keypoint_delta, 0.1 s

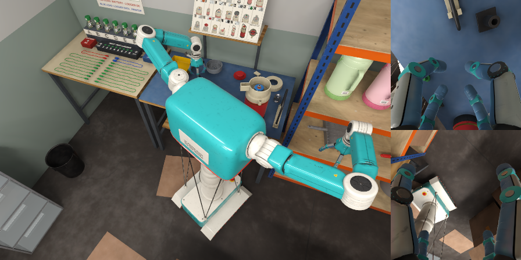R 598 1038 535, 1 100 -1, -48 0 -88, 126, tips 0 -72 124, 72 0 123, 0 73 123, -73 0 123. L -55 1083 1191, 0 100 -2, -8 2 100, 38, tips 0 26 123, 26 0 123, 0 -26 123, -26 0 123. Base. Camera 2019, -5 82 56, 100 6 0

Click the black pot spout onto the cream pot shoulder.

R500500500t500500500i500500500m500500500r500500500 L456534525496499495506499505t500500500i500500500m500500500r500500500 B500500500
